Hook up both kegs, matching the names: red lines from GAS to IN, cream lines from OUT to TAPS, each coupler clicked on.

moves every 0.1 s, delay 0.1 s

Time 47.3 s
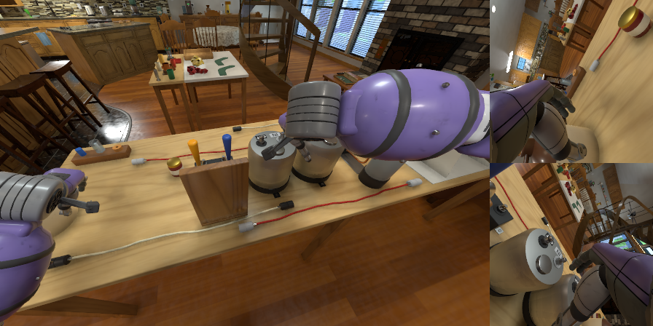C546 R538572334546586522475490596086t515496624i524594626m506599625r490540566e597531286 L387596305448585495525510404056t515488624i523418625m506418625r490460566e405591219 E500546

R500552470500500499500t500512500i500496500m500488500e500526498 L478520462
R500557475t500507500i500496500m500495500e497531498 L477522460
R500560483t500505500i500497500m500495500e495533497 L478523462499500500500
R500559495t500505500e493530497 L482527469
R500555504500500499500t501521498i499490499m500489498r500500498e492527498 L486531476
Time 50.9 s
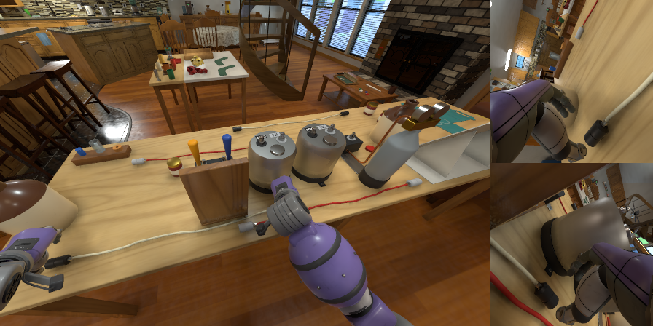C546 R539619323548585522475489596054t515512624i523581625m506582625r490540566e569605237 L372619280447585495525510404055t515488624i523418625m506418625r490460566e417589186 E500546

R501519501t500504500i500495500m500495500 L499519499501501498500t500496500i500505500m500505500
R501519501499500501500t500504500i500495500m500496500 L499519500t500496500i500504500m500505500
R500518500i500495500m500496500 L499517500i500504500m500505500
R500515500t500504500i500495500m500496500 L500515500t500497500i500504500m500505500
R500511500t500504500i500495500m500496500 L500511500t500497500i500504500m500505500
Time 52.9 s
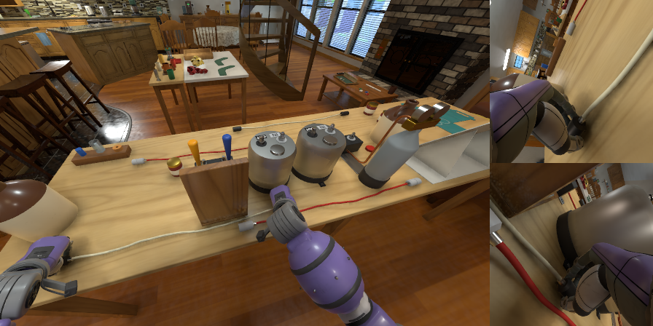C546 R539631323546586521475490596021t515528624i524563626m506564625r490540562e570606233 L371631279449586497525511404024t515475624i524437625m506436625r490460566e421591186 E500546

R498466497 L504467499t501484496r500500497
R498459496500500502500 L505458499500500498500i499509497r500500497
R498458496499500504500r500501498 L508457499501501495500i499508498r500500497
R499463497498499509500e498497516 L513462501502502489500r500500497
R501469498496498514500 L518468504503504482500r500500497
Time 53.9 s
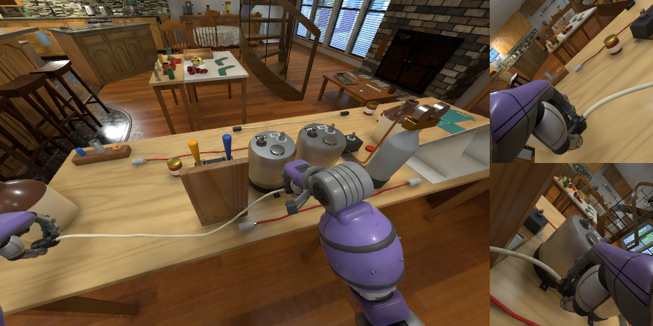C546 R538600320508599513473489596021t515528624i524563626m506564625r490542557e568604242 L387600282494600508518509402021t515473624i524437625m506437625r490459557e406581187 E500546

R504483499493496527500e512496506 L526485511505506470500
R506480501492497528500e509495510 L530485516504505470500
R506476503491498529500e503495513 L533485521502504470500
R505474505490499528500e507492515 L534486526501502471500
R505475507490500525500e515491513 L533488527499500474500
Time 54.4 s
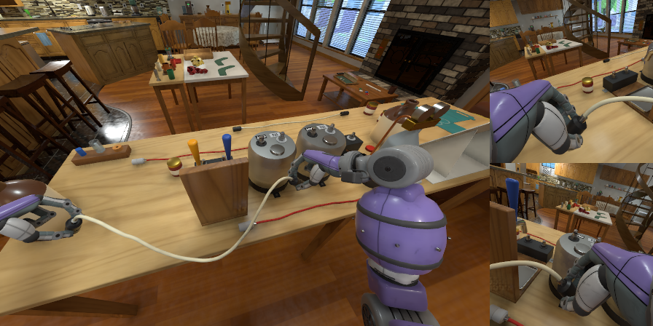C546 R539590320458591499473489596021t515528624i524562626m506564625r490543556e570603247 L404591290547587513512508401021t515473624i524438625m506437625r490458556e404584196 E500546

R504480506492501520500e516492508 L526491521499500480500
R503487503495501513500 L517494513499500488500
R501494501498500506500 L507498506500499494500
hold
L500500500
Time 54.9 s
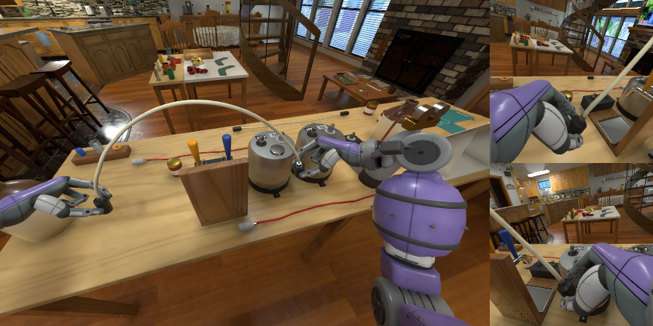C546 R540580321433573490477492597021t515528624i524562626m506564625r490543556e575599251 L417587299571569512513503401021t516473624i524437625m506437625r490458556e403587205 E500546

hold
hold
hold
hold
hold
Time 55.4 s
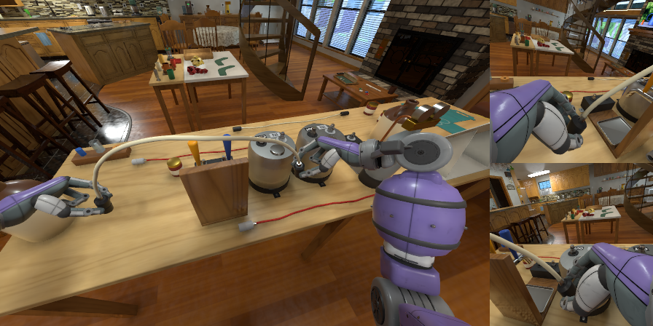C546 R540580322433574490476492597021t515528624i524562626m506564625r490543556e575599251 L417587299571569512514503401021t516473624i524437625m506437625r490458556e403587205 E500546

hold
hold
hold
hold
R500499500
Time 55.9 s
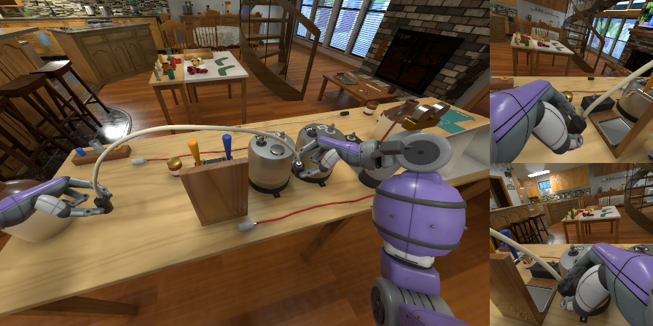C546 R540580321433574490476492597021t515528624i524562626m506564625r490543556e575600251 L417587299571569512514503401021t516473624i524437625m506437625r490458556e403587204 E500546

hold
hold
hold
hold
hold
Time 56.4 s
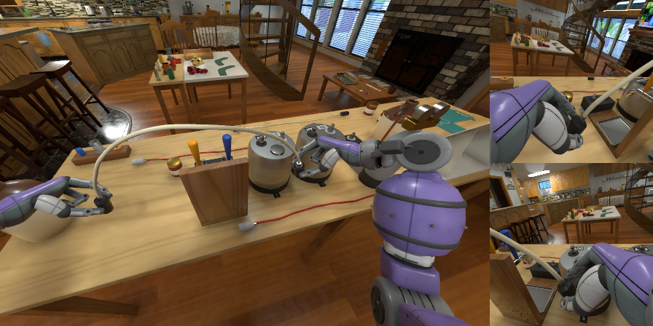C546 R540580322433574490476492597021t515528624i524562626m506564625r490543556e575599251 L417587299571569512514503401021t516473624i524437625m506437625r490458556e403587204 E500546

hold
hold
R499498503499502501500 L503499506499500499500
R499494507498504503500 L508499513499500497500
R498488514497508505500 L516498526499500495500
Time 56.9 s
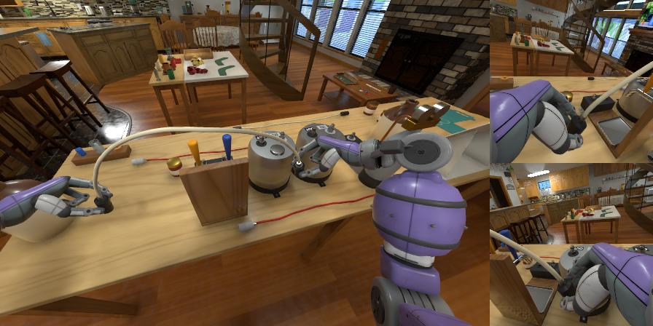C546 R539580322433573490477493597021t515528624i524562626m506564625r490543556e575599251 L417587300572569512514503401021t516473624i524437625m506437625r490458556e403587205 E500546

R497482520495511507500 L522498538498500492500
R495478525494514509500 L528497548498500490500
R494476527494516510500 L533496554497500489500
R494477527495517510500 L536497557497500490500
R494479527495516509500e497492515 L537499557498501490500e514505557
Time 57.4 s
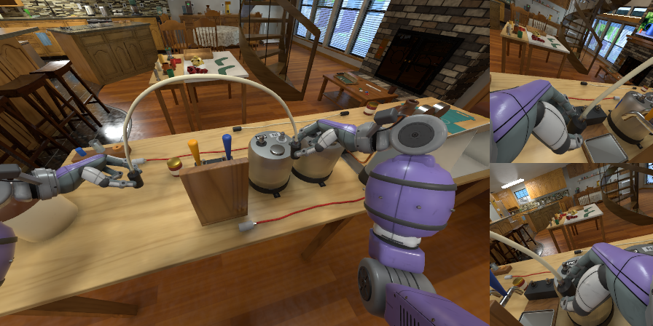C546 R537570333422563499499500600021t515528624i524562626m506564625r490543556e571597260 L430585320581558509513497401021t516473624i524437625m506437625r490458556e400587223 E500546

R494483527497515508500e499493512 L538502556500502492500e522507556
R494487526498515507500e492496510 L540505554501504493500e527504555
R492493524500515506500e491499506 L542509552502507496500e531501554
R491497523502514504500e497500501 L543513551504508498500
R492503521504513502500e501502496 L543515548505509500500
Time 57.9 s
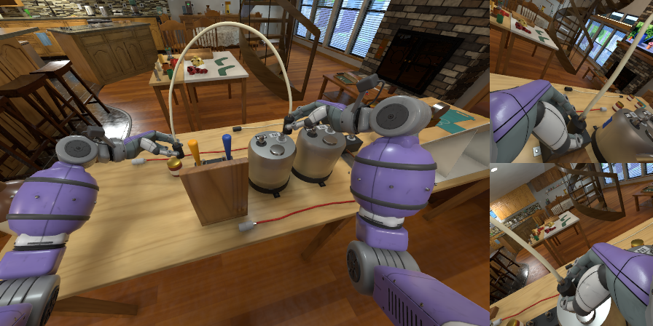C546 R533561348417552519526507596021t515528624i524562626m506564625r490543556e568593266 L450586349589546501505494400021t516473624i524437625m506437625r490458556e411588253 E500546

R492505518505512501500e500503495 L541515543505509501500
R494506513504509501500e497504496 L532512532504507501500
R495503509503505501500 L521508521503505500500
R497501504 L510503510
R499500501500501500500 L504501503
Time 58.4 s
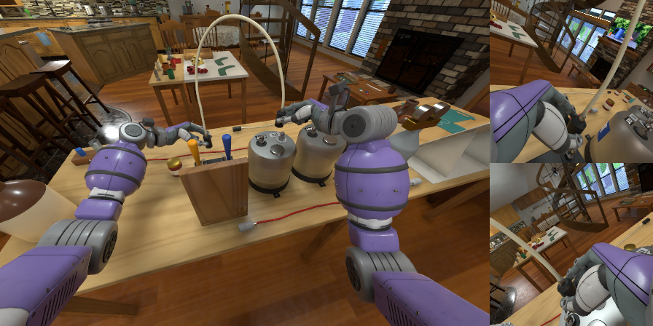C546 R530563357420548537543502590021t515528624i524562626m506564625r490543556e567595265 L468593368588546492490501400021t516473624i524437625m506437625r490458556e426582274 E500546

hold
hold
hold
hold
hold
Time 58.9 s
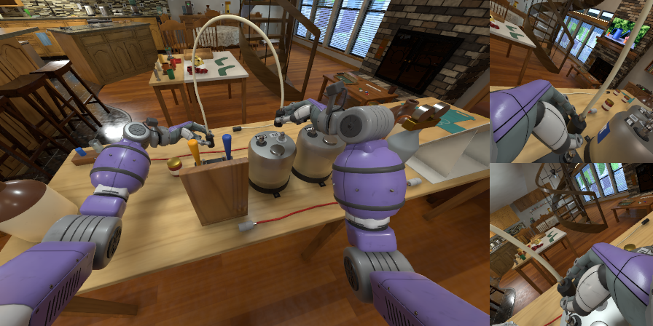C546 R530563357421548537544502590021t515528624i524562626m506564625r490543556e566595265 L469593369588546492490502401021t516473624i524437625m506437625r490458556e427582275 E500546

R491505502t503518495i498489496m499493498e503500499 L508505499500500502500
R482511505500500499500e503500499 L517511499501500503500
R475516507e500501499 L525516498501500504500
R474518507500500499500e500500499 L525518498501500504500
R481520504e501502495 L518520498
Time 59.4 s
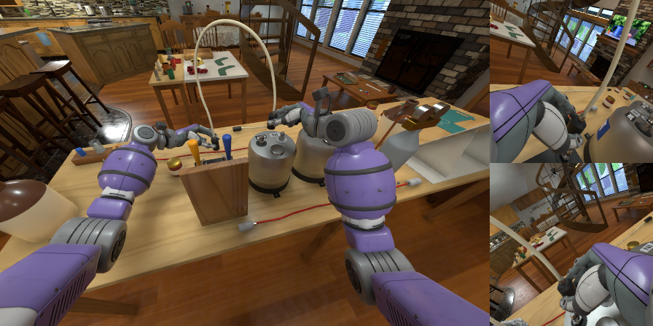C546 R523567359421548537544502590020t516527624i523562625m505563625r490543556e567595265 L475597369586550492490502401021t516473624i524437625m506437625r490458556e430584275 E500546

R492520501e501505492 L507519499
R498517500 L502516499
R500512500 L500512500
R500509500 L500509500
R500508500 L500507500500500501500
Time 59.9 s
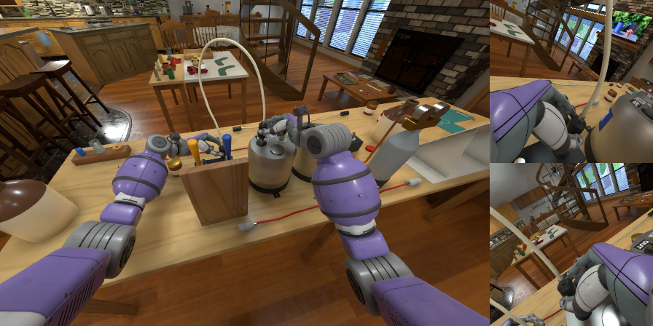C546 R518576360421549537544501590020t516527624i523562625m505563625r490543556e567596262 L480606368585551492490502401021t516473624i524437625m506437625r490458556e433586274 E500546

L500504500
Lt501485496i499509497r500499500
hold
Rt501518495i499489497
hold
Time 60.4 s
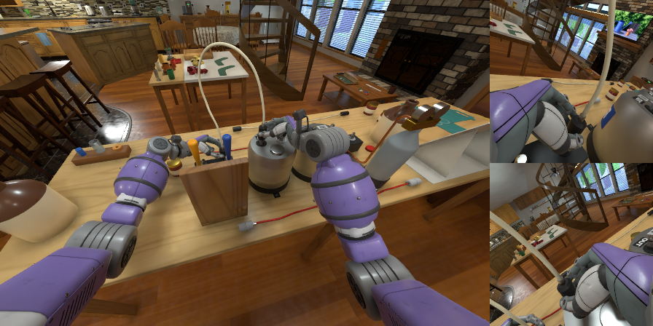C546 R518578361421549538544501590020t516528624i523562625m505564625r490543556e567597261 L480608368585552492490502401021t516473624i524438625m506438625r490457556e434586274 E500546

hold
hold
hold
hold
R499504500 L500504500
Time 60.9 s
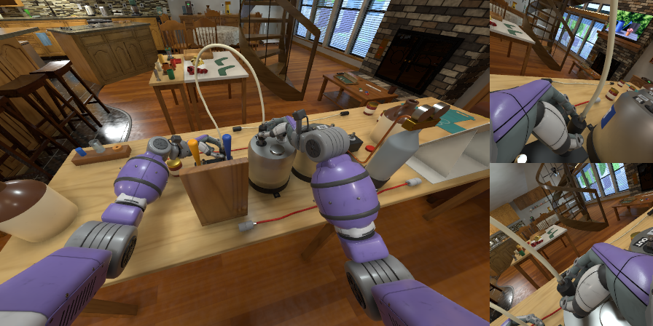C546 R518578360421549538544501590020t516528624i524562626m505564625r490543556e567597261 L480608368585552492490502401021t516473624i524438625m507438625r490457556e434586274 E500546

R499508500t502527490i497484494m500489495r500500501 L500507499t501475492i497513495m499511495
R499512499t503537483i496479491m500484492 L500511498t502465485i496519492m499516492
R498515498t503538483m500483492 L500516497t502464485m499516492
R498517498t503538483i496478491r500500499 L501517496t502464485i497520492m499517492
R497520497t503537484i496477491m499482492 L500520495
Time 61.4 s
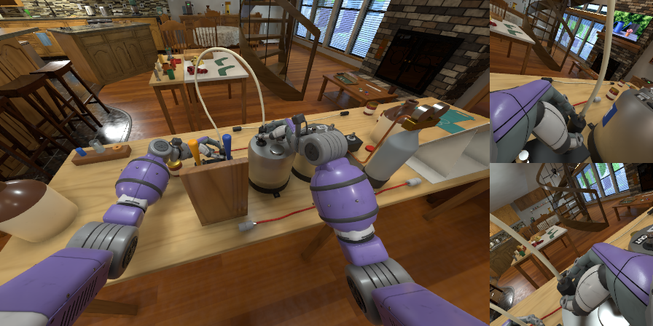C546 R518580360421548538544500590019t516529624i524563626m507564625r490543557e567598260 L480610368585552493490503401019t517472624i523438625m507438624r490457556e434587274 E500546

R497521498498500499500t503537483i497478492 L501521495t501464484i498519493
R497520498 L501522495
R497519498 L501519496
R497519499 L501518496
hold
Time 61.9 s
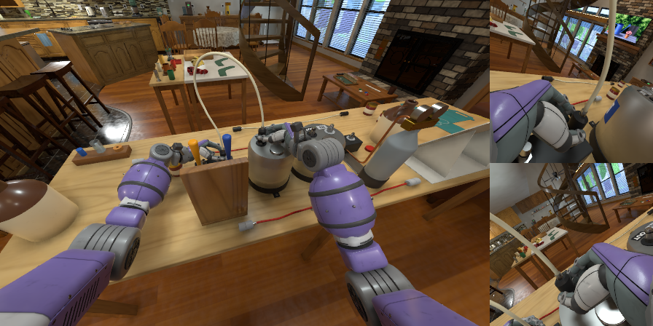C546 R518583360421547540544498590018t522532623i525565627m509566625r490543555e567599258 L479613368586551494490505401018t523469623i523436625m507436624r490457556e435588274 E500546

R497516500 L501516497
R498511500 L501511498
R498506501 L501506498
R498505501 L501505498
hold
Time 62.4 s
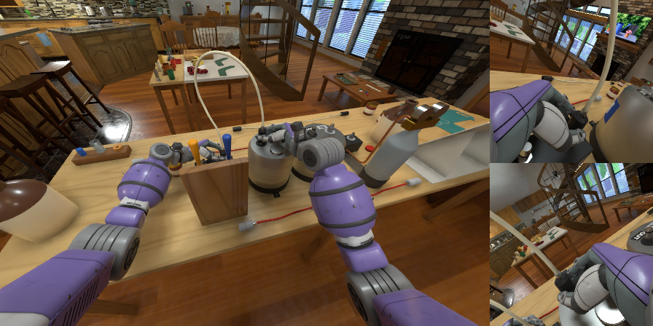C546 R518583360421548539544499590018t522532623i524565627m509566625r490543555e567599258 L480613368585551493490504401018t523469623i523436625m507436624r490457556e435588273 E500546

hold
R499505500499500500500t499527489i497481494m497484494 L500504499t498474490i498516495m499515495
R500503500t499509497i499494498m499494498 L500503500499500500500t499491498i500505499m499505499
R500502500500500500500t500499500i500501500m501500500 L500502500500500500500t500501500i500499500m500499500
R500501500t500499500i500501500m501501500 L500501500
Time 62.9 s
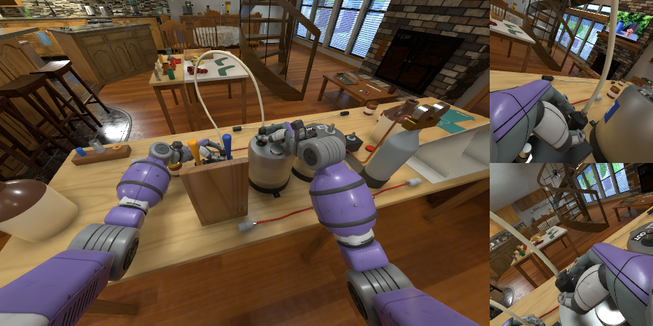C546 R518583360421548538544499590020t521531623i524566627m508567626r490543555e567599258 L480613367585552493490503401020t523471624i523436626m507436625r490457556e435587273 E500546

Rt500499500i500502500m500502500 Lt500501500i499498500m500498500
R500500500t500499500i500502500m500502500 L500500500t500501500i500498500m500498500
R502499499t499495500i499506499m500505500r500499502 L496498500t498505500i500494500m500494500r500501501
R506497497t496487500i499510498m499510499r500499505 L490496500t495513500i500489499m500489500r500501505
R512495494t495484501i499513499m498514500r500498507 L481492500t494516500i500486499m500485500r500503507
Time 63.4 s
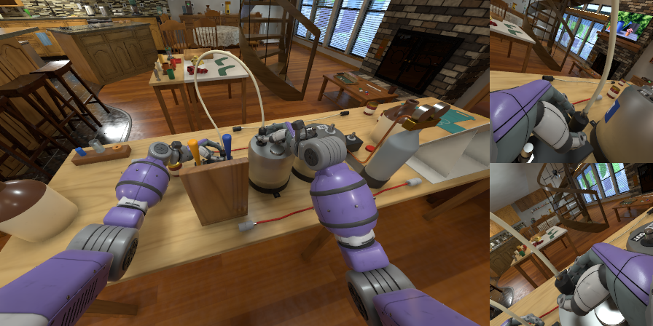C546 R519582359421548539544499590029t521527624i524571626m509572626r490542557e567599257 L478612367585552493490503401029t522475624i523430626m507430625r490457557e434587273 E500546

R517493492t495487501m498510500r500498506 L475489495m499489501r500502507
R521491490m499504500r500499505 L474487479t497506500m499494500r500501505
R525488488 L477487460
R528486485r500500502 L483487450500500500500t498500501
R529484485 L487488448r500500501
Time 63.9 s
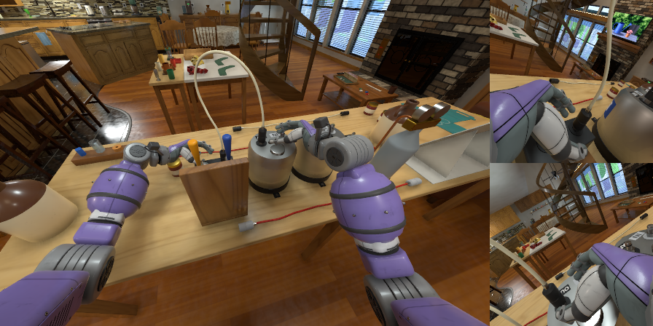C546 R530577354421548539544499590056t516512625i523582626m507583625r490540565e574598254 L466606356585552494490504401056t516489624i523418625m506417625r490460565e425590264 E500546

R523488489r500500501 L492492460
R515493493 L494496475
R507497497 L497499488
hold
hold
